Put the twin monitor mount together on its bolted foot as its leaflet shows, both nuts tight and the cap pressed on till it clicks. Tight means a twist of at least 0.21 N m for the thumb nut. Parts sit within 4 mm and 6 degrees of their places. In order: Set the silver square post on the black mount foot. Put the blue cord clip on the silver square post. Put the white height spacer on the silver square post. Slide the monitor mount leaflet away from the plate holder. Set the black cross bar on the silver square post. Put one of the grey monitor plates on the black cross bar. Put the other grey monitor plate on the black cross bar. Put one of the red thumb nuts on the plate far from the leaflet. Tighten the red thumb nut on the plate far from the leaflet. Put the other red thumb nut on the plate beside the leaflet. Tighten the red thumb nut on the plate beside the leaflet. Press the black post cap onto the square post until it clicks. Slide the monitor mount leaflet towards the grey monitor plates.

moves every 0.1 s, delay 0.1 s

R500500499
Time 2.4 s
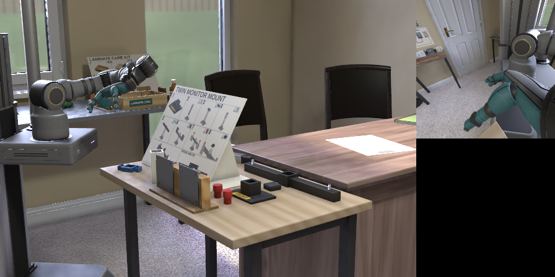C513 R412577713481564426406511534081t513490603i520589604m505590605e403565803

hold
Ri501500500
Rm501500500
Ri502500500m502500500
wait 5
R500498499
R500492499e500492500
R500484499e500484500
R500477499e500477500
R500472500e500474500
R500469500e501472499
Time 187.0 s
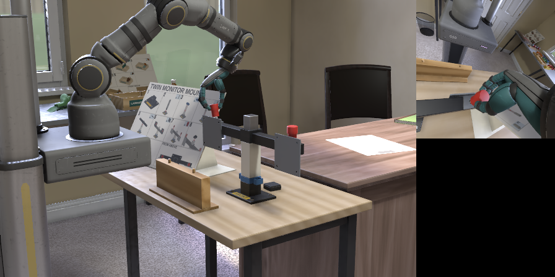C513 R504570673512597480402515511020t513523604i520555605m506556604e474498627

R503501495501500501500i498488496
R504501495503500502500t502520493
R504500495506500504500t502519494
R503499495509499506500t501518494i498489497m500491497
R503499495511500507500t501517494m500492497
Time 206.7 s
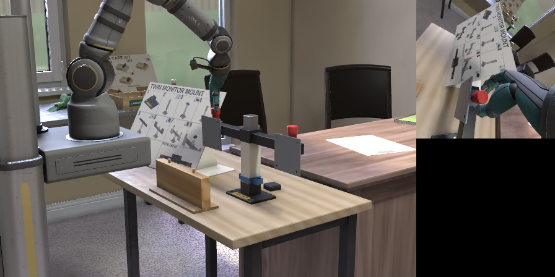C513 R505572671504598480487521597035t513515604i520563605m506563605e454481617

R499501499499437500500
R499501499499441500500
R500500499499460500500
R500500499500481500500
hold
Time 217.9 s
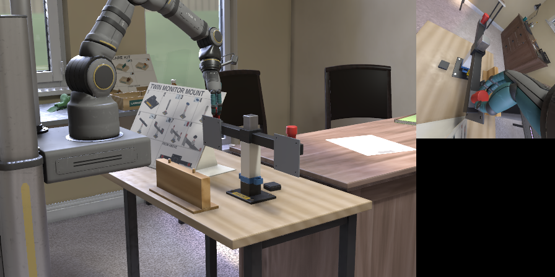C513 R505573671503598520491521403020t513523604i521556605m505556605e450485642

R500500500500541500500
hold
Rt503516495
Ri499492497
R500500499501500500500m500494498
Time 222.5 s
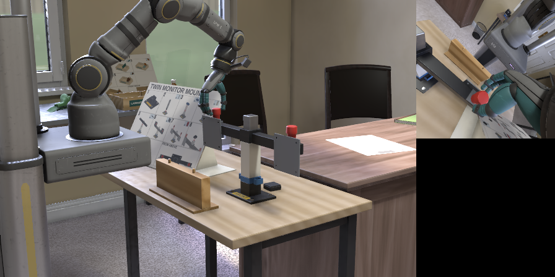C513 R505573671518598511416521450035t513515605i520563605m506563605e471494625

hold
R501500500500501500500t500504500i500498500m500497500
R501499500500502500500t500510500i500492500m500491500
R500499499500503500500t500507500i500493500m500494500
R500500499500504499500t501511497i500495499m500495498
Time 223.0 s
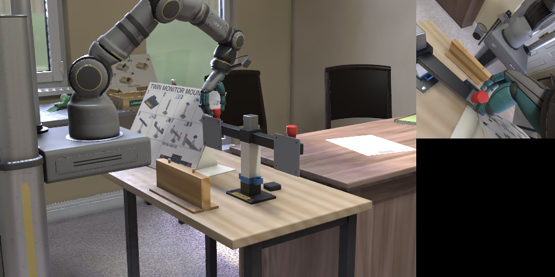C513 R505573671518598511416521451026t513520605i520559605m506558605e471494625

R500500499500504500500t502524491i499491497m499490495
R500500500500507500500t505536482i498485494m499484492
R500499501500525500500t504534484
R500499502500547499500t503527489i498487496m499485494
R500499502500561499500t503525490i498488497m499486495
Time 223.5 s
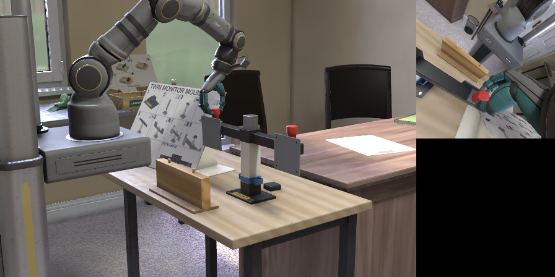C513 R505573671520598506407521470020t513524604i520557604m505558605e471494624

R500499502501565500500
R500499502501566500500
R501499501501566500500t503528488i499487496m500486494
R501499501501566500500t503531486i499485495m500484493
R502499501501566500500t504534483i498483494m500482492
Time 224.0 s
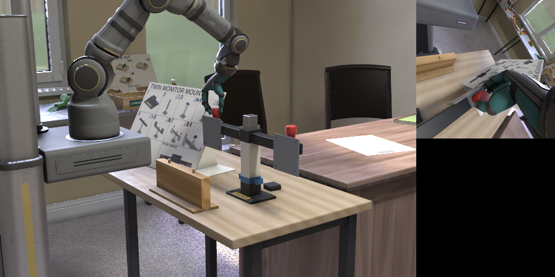C513 R505573671516598486427521565020t513524604i520556605m504557605e465488619

R502499500501565500500t504536481i498482493m500481491
R502499500500565500500
R502499499500565499500
R503500499500565499500
R502500498501561499500
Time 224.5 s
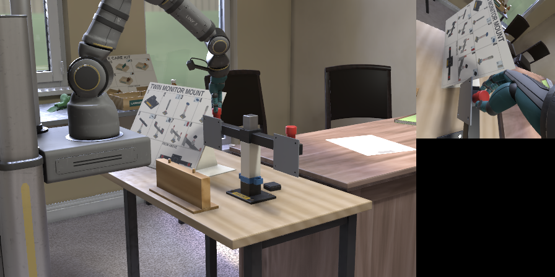C513 R505573671496598479521521595019t512524604i521555604m505557605e451479619

R502500498501556500500
R502499499501544500500t505533484i497485495m499482492
R502499499500534500500t505530487i497487496m500484494
R501499499500527500500t504525490i497489497m500486495
R501500499500525500500
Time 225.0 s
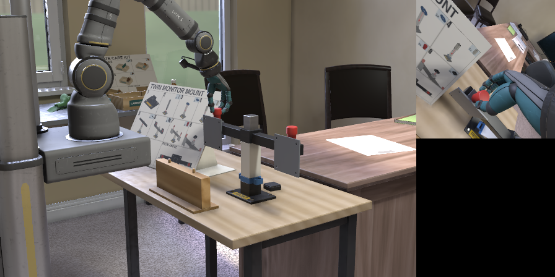C513 R505573671484598488581520556020t512524604i521556605m505557605e441476623

R501500499500525500500m499486494
R501500499500525500500
R501500499500525500500
R501500499500525500500
R501500499500525500500
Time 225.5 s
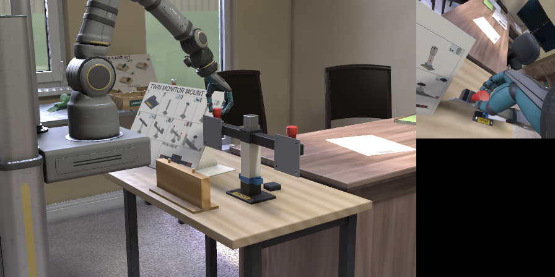C513 R505573671481598495596520520020t512524604i520556605m505557605e439476625

R501500499501524500500
R500500499501524500500
R500500499500524501500
R500500499500525501500
R501499499500524500500
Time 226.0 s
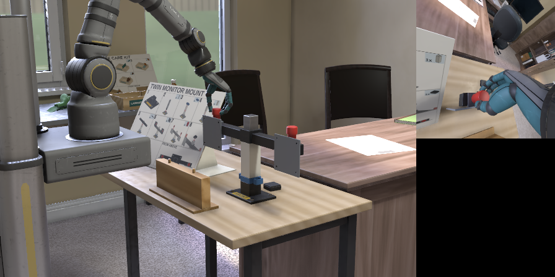C513 R505573671480598503596520482020t512524604i520556605m505557605e440477628

R501499499500519500500
R500500499500513500500
R500500499500509500500
R500500499500508500500
R501500500500508500500
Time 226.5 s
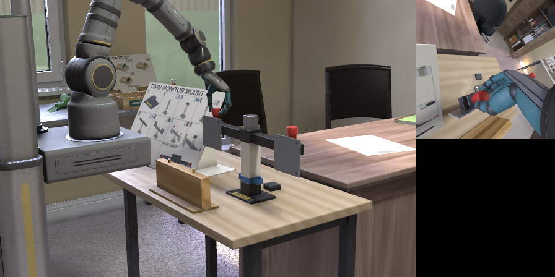C513 R505573671482598508589520459020t512524604i520556605m505557605e441478631

R501500500500508501500
R501500500500508501500
R500499499500508500500
R500499499501508500500
R500499499501508500500
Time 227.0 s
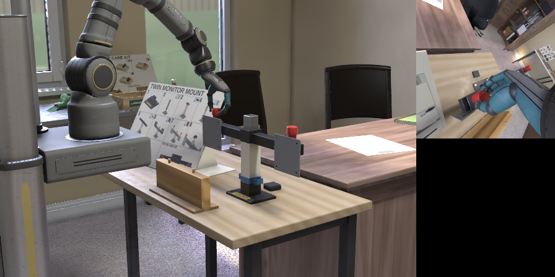C513 R505573671483598510583520448020t512524604i520556605m505557605e442478632

R500500499500508500500
R501500500500508500500
R501500500500508500500
R500500499500508501500
R500499499500508501500
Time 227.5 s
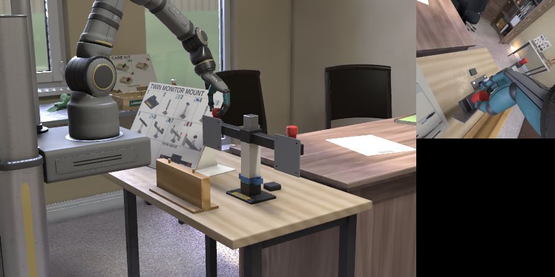C513 R505573671485598513576520438020t512524604i520556605m505557605e443479633

R500499499500509500500
R501500500500509500500
R500500499500508500500t504527489i498486496m500485494
R500500499501508500500t504531486i498485495m500483493
R500499499501508500500t504527489i498487496m500485494
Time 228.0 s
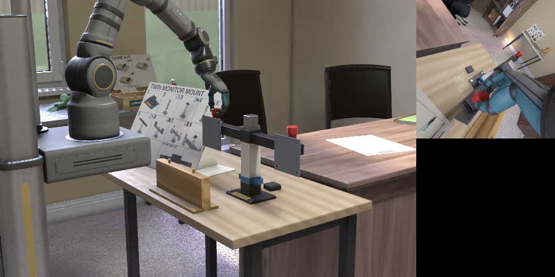C513 R505573671487598515567520428020t512524604i520556605m505557605e444480635

R500499499500508500500t504531486i498485495m499483493
R501500500500508501500t506534483i497483493m499482491
R500500500500508501500t506535482i497482493m499481491
R500500500500510500500
R500499499500514500500
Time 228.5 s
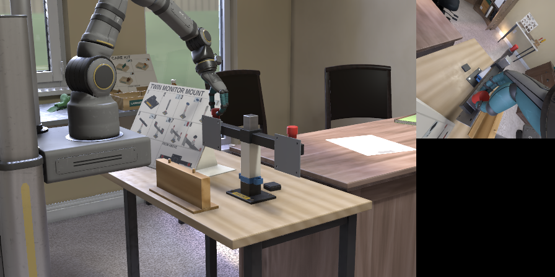C513 R505573671489598517557520420020t511524604i519555605m506557605e444481636

R500499499501519500500
R500500499501517500500
R500500500500513500500
R500500500500510500500t509536481
R500499500500509501500
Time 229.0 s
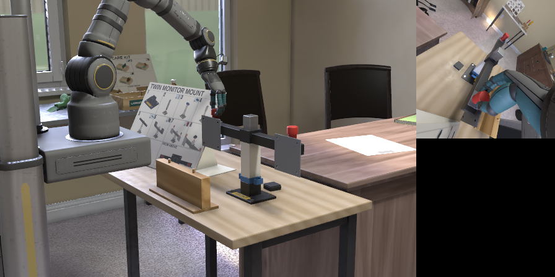C513 R505573671493598519537520409019t509524604i519555605m507558605e446482638

R500500499501508501500
R500499499501508500500
R500499499500508500500
R500500500500500500500
hold
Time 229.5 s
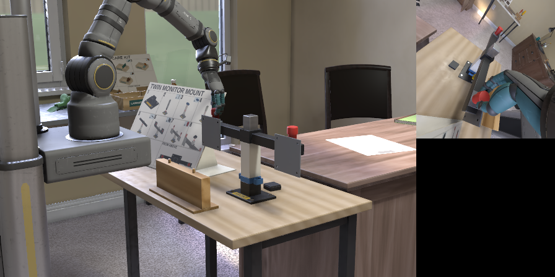C513 R505573670496598519525520405019t510524604i519555605m507558605e447483640

hold
hold
R501499499t510536481m498480491
Rt510535483i499484494m498481492
R501499499500499500500t505518494i499492497m498490496
R500498500500497500500t499500500i499500500m499500500
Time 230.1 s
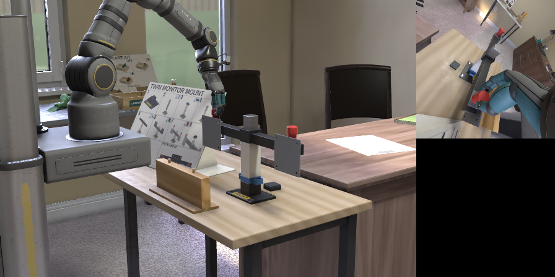C513 R505573670495598519529520406020t511524604i520555605m507558605e447483639

R500498500500495500500t499499500i499501500m500501500
R500499499501494500500t499499500i499502500m501502500
R501500499500493500500t500499500i500502500m501502500
R501500500500492500500t500498500i499503500m500503500
R501500500500493500500t501492499i500507500m500506500
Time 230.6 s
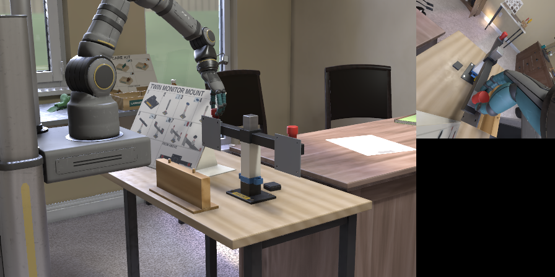C513 R505573670493598519537520409026t510521604i519558605m507560605e446482639

Rt502492499i501505500m499504500
Rt502495500m499501500
hold
Rt501501501
hold
R499500499500501501500
R498500499
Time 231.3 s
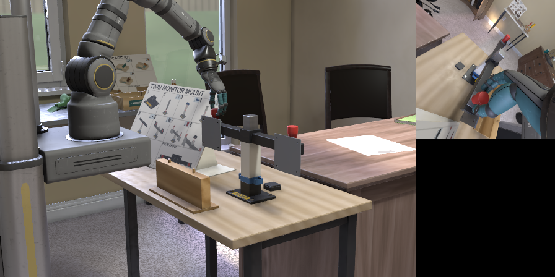C513 R505573670492598519541520411036t512515605i520564605m506564605e446482638

R498500499501501501500
R499500499
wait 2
Rt500501500
R501500499500501501500t500506500i500495500m500494500
R501500499500503501500t500512500i500489500m500488500
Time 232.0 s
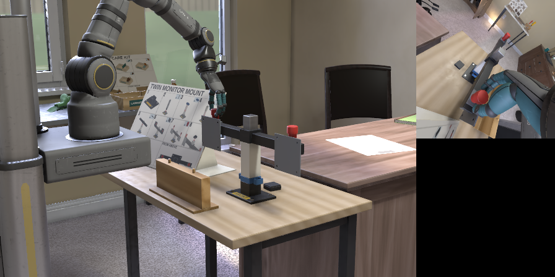C513 R504573670492598520540521411036t512515605i520564605m506564605e445481638

R501500500500503500500i500489501
R500500500500503500500t501509498i499497500m499496499
R500500500500503500500t503524491i498493497m499491495
R500500500500505500500t505536482i498486493m499485491
R500500500500511500500t503529487i498488495m499486493
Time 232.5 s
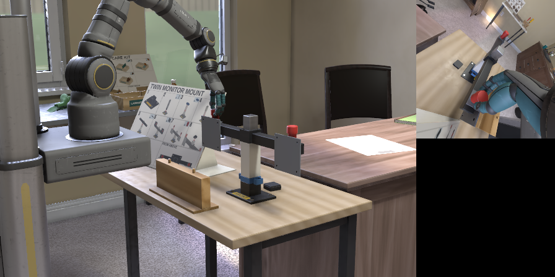C513 R504573670492598520536521409022t512522605i520557605m505557606e446482638

R501500499500518500500t504530486i498484495m499483493
R501500499500523501500t505533484i497483495m499480492
R501500499500524501500t507536481i497481494m499479491
R501500500500525500500
R500499500500525500500t511537480
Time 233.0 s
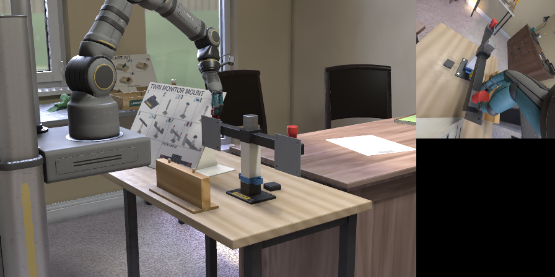C513 R505573670497598521510521403019t508524604i520555605m507558605e448484641

R500500500500525500500
R500500500500525500500
R500500500500525500500t514535482i498483494
R500499500501524501500
R499500500501519501500t516533484i498485494m500480491
